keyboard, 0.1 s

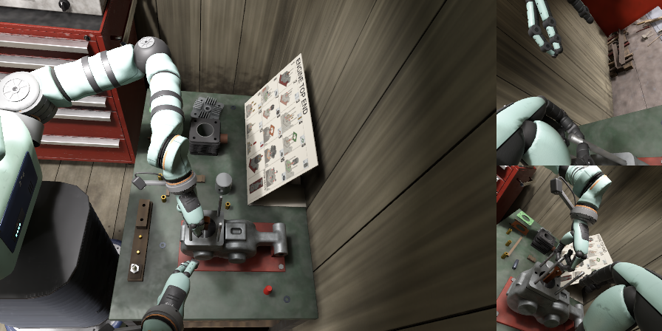R -40 715 146, 7 98 20, 35 -21 91, 81, tips 13 -10 103, 18 89 104, 3 90 105. L -30 780 299, 2 100 -3, -60 4 80, 0, tips 15 -32 91, 15 -47 92, 5 -36 57. Base. Camera 1797, 11 85 52, 99 -13 0

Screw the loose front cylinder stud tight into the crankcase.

L> a1 s1 e6
